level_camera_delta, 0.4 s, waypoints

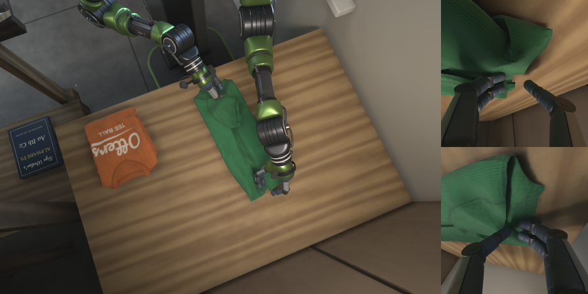R -9 948 389, 46 88 -11, -25 24 94, 10, tips 0 -14 145, 12 15 146, -12 12 146. L 156 947 49, -19 86 -48, 79 -16 -60, 30, tips 0 24 145, 12 -23 146, -12 -23 146. Base. Camera 973, 0 98 19, 100 0 0

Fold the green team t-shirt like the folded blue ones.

R500485500500500500525t500491500i500523502m500509500 L499486502500500500495t500498500i500502500m500501500 B500500500
